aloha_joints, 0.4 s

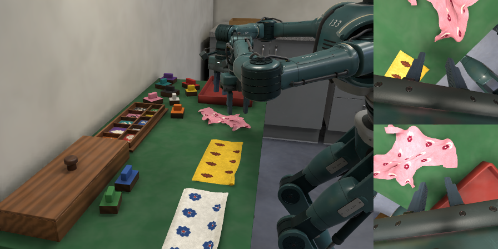R joints 81 29 -82 98 -98 90 14, 467 -79 84, 3 7 -100, 81 -59 -1, 35. L joints 81 38 -84 117 85 -93 13, 380 112 84, -1 -1 -100, -91 -41 1, 41. Torso joints 315. Base. Camera 275 1178 490, 23 -89 -40, -97 -25 0
[1.418, 0.664, -1.458, 2.048, 1.484, -1.629, 0.224, 0.37, 1.414, 0.508, -1.426, 1.703, -1.703, 1.578, 0.239, 0.32, 0.315, 0.000, 0.000, 0.000]

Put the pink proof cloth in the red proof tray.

[1.396, 0.652, -1.473, 2.026, 1.460, -1.599, -0.091, 0.35, 1.365, 0.585, -1.422, 1.858, -1.718, 1.501, 0.071, 0.28, 0.315, 0.000, 0.000, 0.000]
